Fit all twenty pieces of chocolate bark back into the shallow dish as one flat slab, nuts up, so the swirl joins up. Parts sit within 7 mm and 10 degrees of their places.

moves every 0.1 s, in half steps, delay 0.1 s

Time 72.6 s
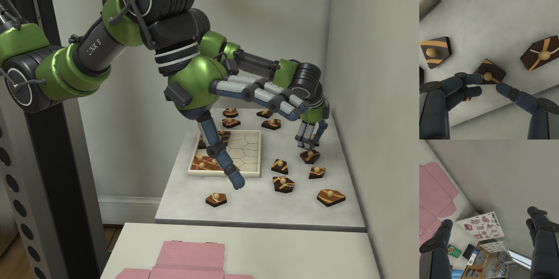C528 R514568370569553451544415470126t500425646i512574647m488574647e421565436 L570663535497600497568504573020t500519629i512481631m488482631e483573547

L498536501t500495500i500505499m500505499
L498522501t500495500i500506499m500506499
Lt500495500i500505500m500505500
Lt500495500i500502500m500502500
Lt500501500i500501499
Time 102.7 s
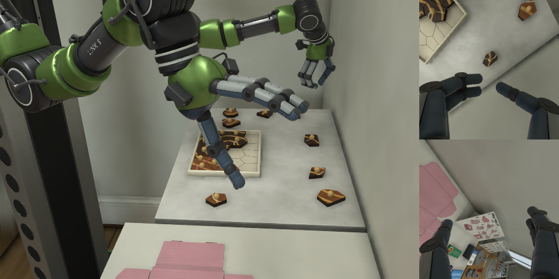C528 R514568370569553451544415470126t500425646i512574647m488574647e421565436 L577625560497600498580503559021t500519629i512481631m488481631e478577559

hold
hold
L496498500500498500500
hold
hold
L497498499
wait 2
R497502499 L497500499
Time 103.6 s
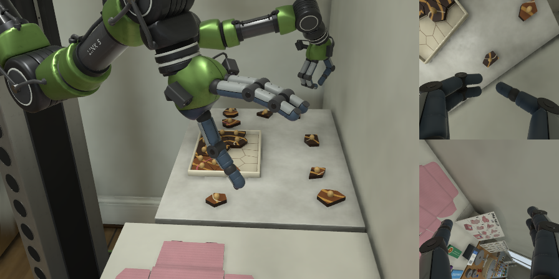C528 R514568370569553451544415470126t500425646i512574647m488574647e421565436 L576625560497600498580504560021t500519629i512481631m488481631e478577558

R496510500e502510499 L497508499e503510498
R496526500e502524499 L497524499e503526498
R497542502e502542499 L497540499e503542498
R498556501e502552499 L498554501e503550498
R498564501e500556500 L498564501e502554499
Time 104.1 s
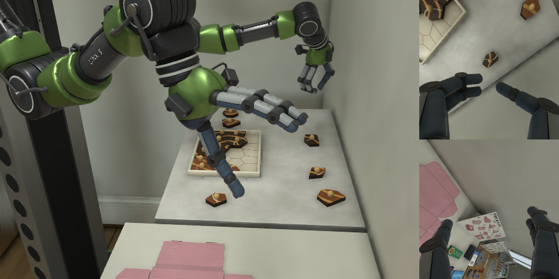C528 R514574370569553451544415470126t500425646i512574647m488574647e421571437 L576631560497600498580504560021t500519629i512481631m488481631e478583558

R497562499e500556500 L498562501e502554499
R497560499e500554500 L497560499e502554499
R496552500e502552499 L496552500e502552499
R496550500e502550499 L496550500e502552499
R496550500e503550498 L498550501e503552498
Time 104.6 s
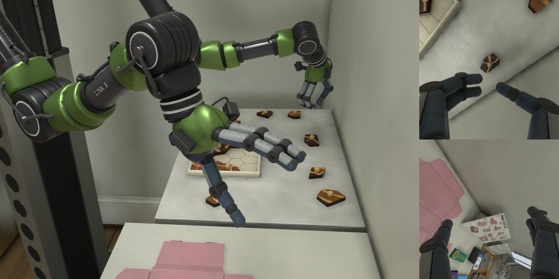C528 R514586370569553451544415470126t500425646i512574647m488574647e421583437 L576643560497600498580504560021t500519629i512481631m488481631e478594558

R497550499e503552498 L498550501e503552498
R498554501e503552498 L498552501e503554498
R498552501e503552498 L497552499e503554498
R498554501e502552499 L497552499e503554498
R497552499e503552498 L497552499e503552498
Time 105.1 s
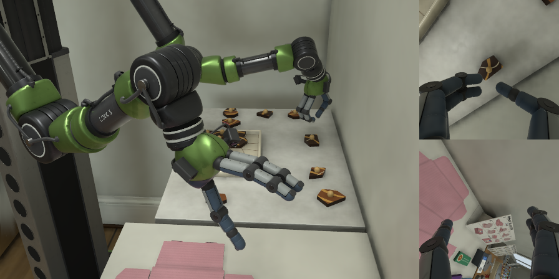C528 R514598370569553451544415470126t500425646i512574647m488574647e421594437 L576655560497600498580504560021t500519629i512481631m488481631e478606558

R497548499e503550498 L498548501e503552498
R497538499e506548494 L498538501e504552500
R496524500 L498522501
hold
hold
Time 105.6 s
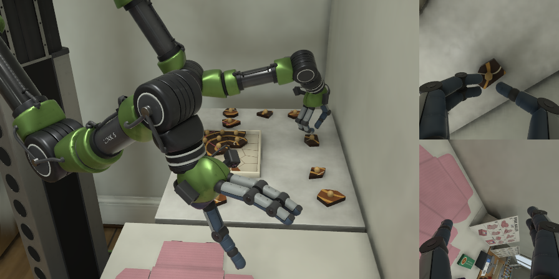C528 R514605370569553451544415470126t500425646i512574647m488574647e421602436 L576662560497600498580504560021t500519629i512481631m488481631e478614558

hold
R498500501
L497500499
hold
L497504499
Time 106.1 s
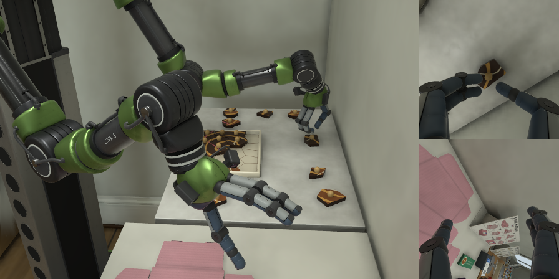C528 R514605370569553451544415470126t500425646i512574647m488574647e421603436 L576662560497600498580504560021t500519629i512481631m488481631e478615558

L498522501
L498538501t500495500i500505500m500505500
L498544501
L498536501t500495500i500505500m500505500
L498522501t500495500i500505500m500505500
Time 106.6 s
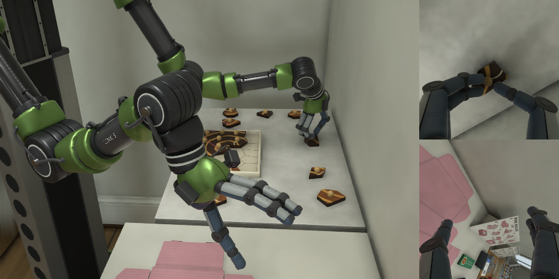C528 R514605370569553451544415470126t500425646i512574647m488574647e422603436 L577668560497600498580504560013t500515629i512485631m488485631e478615558

L498510501t500495500i500505500m500505500
Lt500495500i500502500m500505500
Lt500500499i500501499m500501499
Lt500498498i500503498m500502498
Lt500496497i500505497m500503497
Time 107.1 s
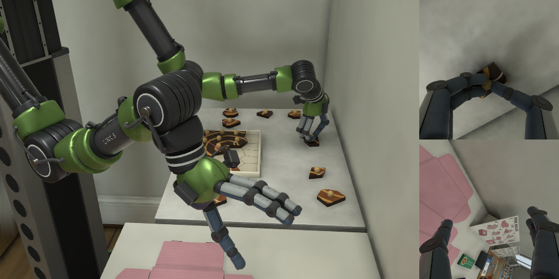C528 R514605370569553451544415470126t500425646i512574647m488574647e422603436 L577670560497600498580503560006t500511629i512488631m488489631e478615559

L497502499500502500500
hold
hold
L497498499
L497486499
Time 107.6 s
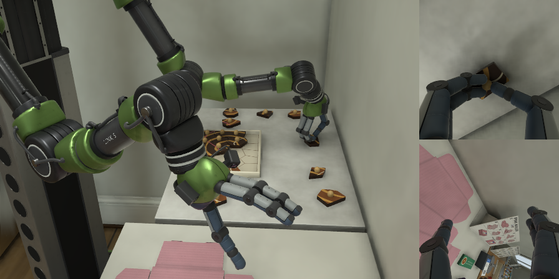C528 R514605370569553451544415470126t500425646i512574647m488574647e422603436 L577670560498600498580503559005t500511628i512488630m488489630e478615559

L496470500
L494458501
R496498500 L486454503
L466454506
L443454510
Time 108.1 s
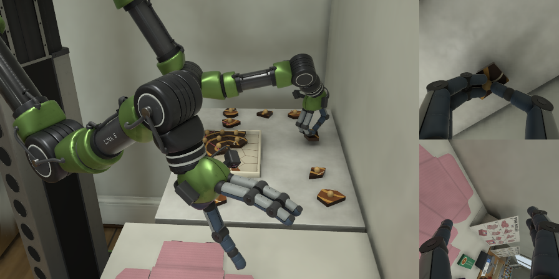C528 R514605370569553451544415470126t500425646i512574647m488574647e422603436 L576664560498600498580503559005t500511628i512488630m488489630e477615559

L413464513
L389480515
L372492518500502500500
L366498519
L366498519
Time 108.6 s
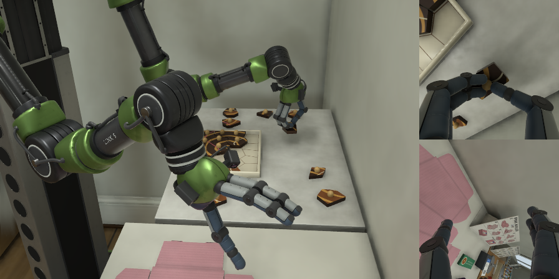C528 R514605370569553451544415470126t500425646i512574647m488574647e421603436 L556658563498600498581503559005t500511628i512488630m488489630e461621560

L370500519501502502500
L385504517
L405510515
L434514510
L460514507
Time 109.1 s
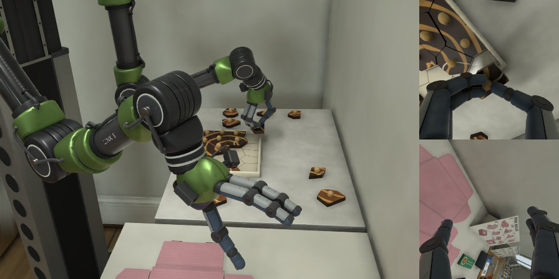C528 R513605370569553451544415470126t500425646i512574647m488574647e421603436 L532659566498600498581503558005t500511628i512488630m488489630e437624562

L480510502
hold
hold
L498500501
hold
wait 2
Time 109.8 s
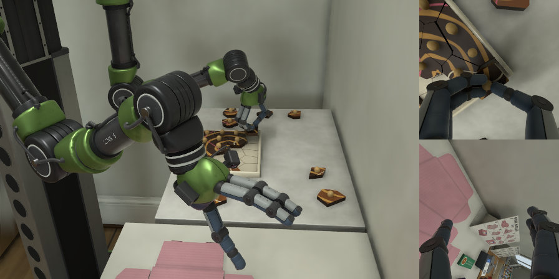C528 R514605370569553451544415470126t500425646i512574647m488574647e422603436 L529661567497600498581503558005t500511628i512488630m488489630e432624562

L498510501502502499500
L498520501503502498500
L498528501
L498526501
L499522503
L499518503
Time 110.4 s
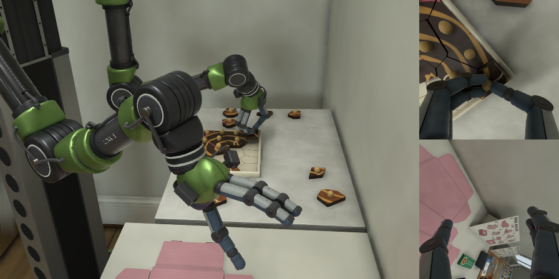C528 R514605370569553451544415470126t500425646i512574647m488574647e422603436 L529666567498600500582502558005t500511628i512488630m488489630e430624563

L499512503
L498508501
L498504501t500497499i500505497
hold
hold
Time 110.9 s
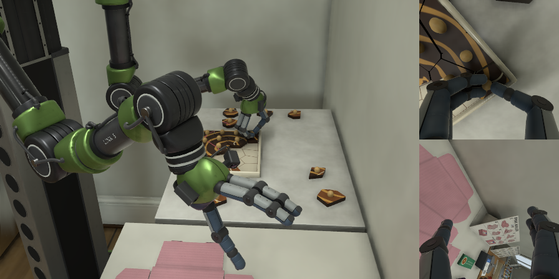C528 R514605370569553451544415470126t500425646i512574647m488574647e422603436 L529668567498600500582502558005t500511628i512489630m488489630e430624563

hold
L498498501t500498499i500503498m500502499
L498496501t500500499i500501500m500501500
Lt500502500i500498500m500498500
L498494501t500502500i500497500m500497500
L498482501
L498466501t500501500
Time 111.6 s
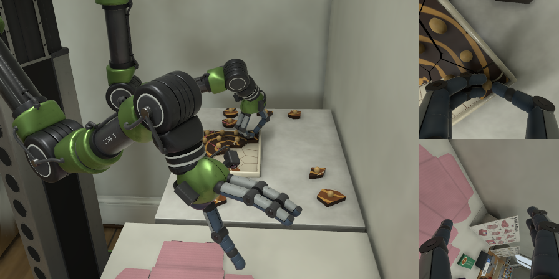C528 R514605370569553451544415470126t500425646i512574647m488574647e422603436 L529668567498600500582502558009t500513628i512486631m488487630e430624563

L500454504500498500500t500501500
L504452516500496500500t500505501i500496500m500496500
L516464548500490500500t500506501
L528480585498484501500m500496500
L542492621498480501500
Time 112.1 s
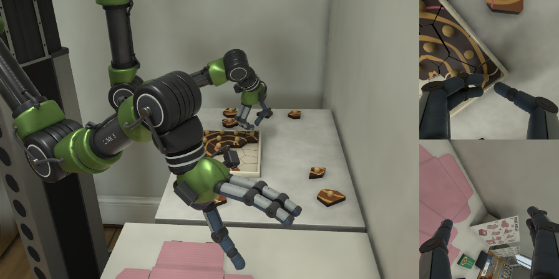C528 R513605370569553451544415470126t500425646i512574647m488574647e422603436 L530660571498600500580501560018t500518629i512483631m488483630e434624562

L549498642498476501500i500499500
L554498654500474500500
L552500655500472500500
L546502637500476500500
L538504614500480500500
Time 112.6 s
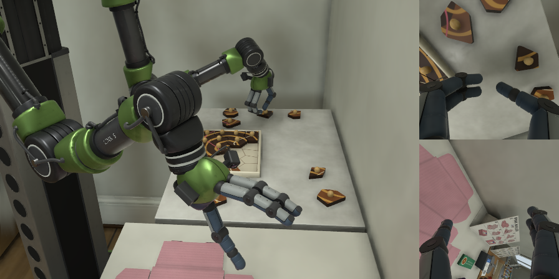C528 R514605370569553451544415470126t500425646i512574647m488574647e421603436 L540659597498600498570503572021t500520629i512482631m488481630e447624565

L524510578500486500500
L513514548
L505512520
hold
hold
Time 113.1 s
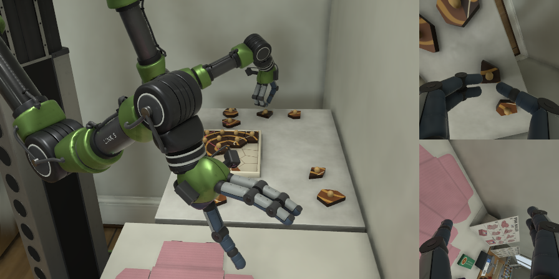C528 R514605370569553451544415470126t500425646i512574647m488574647e421603436 L545662614498600497562504578021t500520629i512482631m488481630e457622570

hold
L498518501
L499536503t500496500i500504500m500504500
L498544501t500495500i500505500m500505500
L498538501t500495500i500505500
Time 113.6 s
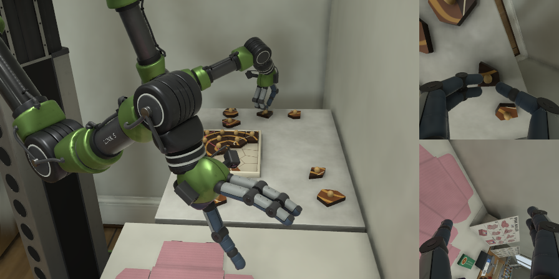C528 R514605370569553451544415470126t500425646i512574647m488574647e421603436 L545667614498600497562504578015t500517629i512484631m488484630e456622570

L497522499t500495500i500505500m500505500
L497512499t500495500i500505500m500505500
Lt500495500i500505500m500505500
Lt500501500i500501500m500501500
Lt500499499i500502499m500501499
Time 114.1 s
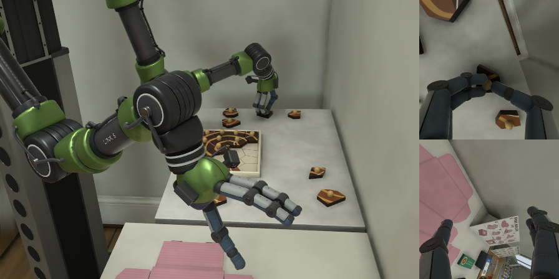C528 R513605370569553451544415470126t500425646i512574647m488574647e421603436 L545669614498600497562503578006t500512629i512489631m488488631e456622570

Lt500497498i500503498m500503498
Lt500495497i500504497
Lm500503498
Li500504498m500504498
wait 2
L498484501
L497470499
L496456498500498500500
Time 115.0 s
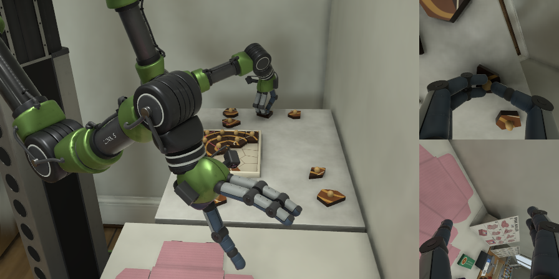C528 R514605370569553451544415470126t500425646i512574647m488574647e422603436 L545669614498600497562504578005t500511628i512489630m488489630e456622570

L494454490
L486452467500494500500
L480454440500490500500
L470466407500484500500
L462480386500480500500
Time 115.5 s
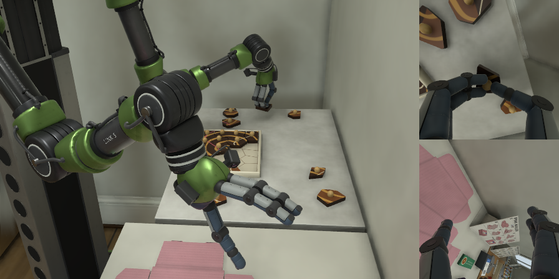C528 R514605370569553450544415470126t500425646i512574647m488574647e422603436 L544660608498600497559503581005t500511628i512489630m488489630e455622569

L455494369500476500500
L455498365500476500500
L454498363500476500500
L455498365498476501500
L455500365498476501500
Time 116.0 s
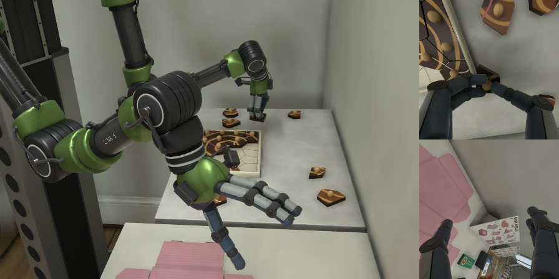C528 R514605370569553450544415470126t500425646i512574647m488574647e422603436 L534658578499600498544503590005t500511628i512489630m488489630e443624562

L456500366498476501500
L459504380498480501500t500497499
L467508402498482501500
L478514434498488501500
L487516461
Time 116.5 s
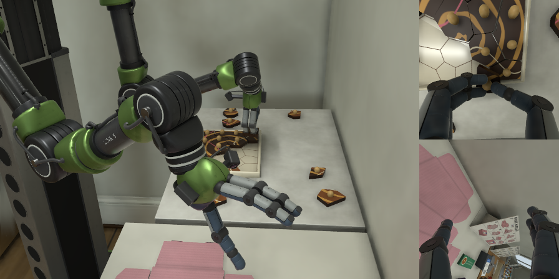C528 R514605370569553451544415470126t500425646i512574647m488574647e422603436 L527659556500600498531502595005t500511628i512489631m488489630e441624561

L495512482
L496506493
hold
hold
hold
L498510501500498500500
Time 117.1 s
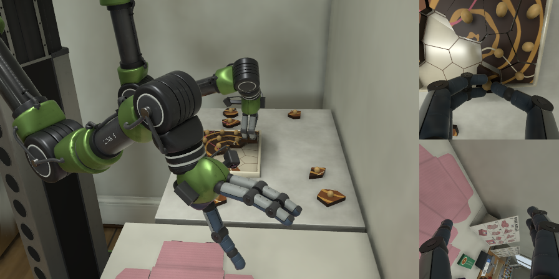C528 R514605370569553451544415470126t500425646i512574647m488574647e421603436 L526661553499600497529503596005t500511628i512489631m488489630e441624561

L499520503502498499500
L499528503
L499526503
L499522503
L502518503
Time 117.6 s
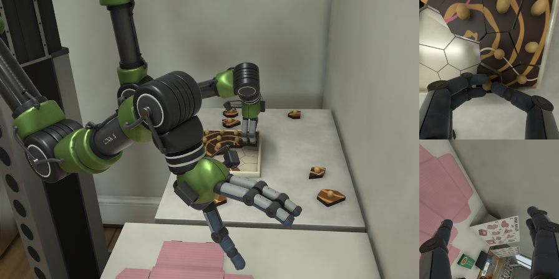C528 R514605370569553451544415470126t500425646i512574647m488574647e421603436 L527666553499600498529502596005t500511628i512489631m488489630e440624561

L500512504
L500508504
L499504503
hold
hold
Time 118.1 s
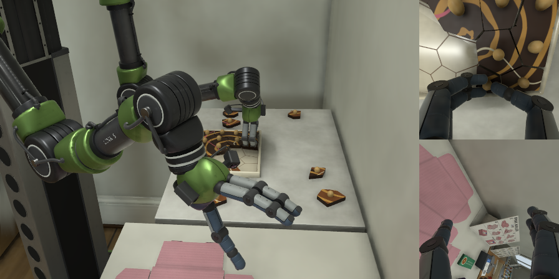C528 R514605370569553451544415470126t500425646i512574647m488574647e421603436 L527668553499600498529502596005t500511628i512489631m488489630e440624561

hold
L498498501t500498500i500502499m500502499
Lt500500499i500501500m500501500
L498496501t500502500i500498500m500498500
L498494501t500503500i500497500m500497500
L498482501
L500466500
L502456496i500499500
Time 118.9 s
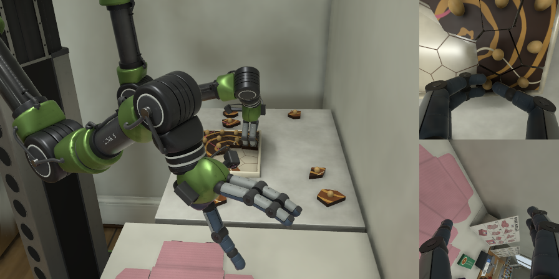C528 R514605370569553451544415470126t500425646i512574647m488574647e421603436 L527667553500600498529502596011t500514629i512487631m488486631e440624561

L509454488500498500500t500504501i500496500m500496500
L531466466500494500500t500505501i500495500
L558478441500490500500
L584492417500486500500m500498500
L600496401500484500500t500501500
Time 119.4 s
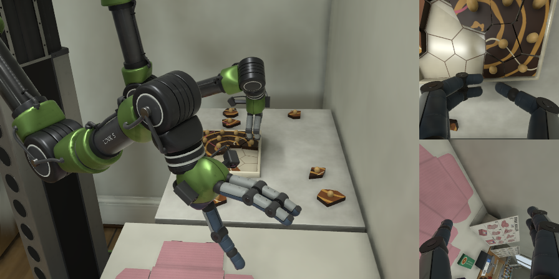C528 R513605370569553451544415470126t500425646i512574647m488574647e421603436 L533660547500600498525502597020t500519630i512482631m488482631e451623557

L607498393498484501500
L607496390497482499500
L606496391497482499500
L603496395499482498500
L591500406499486498500
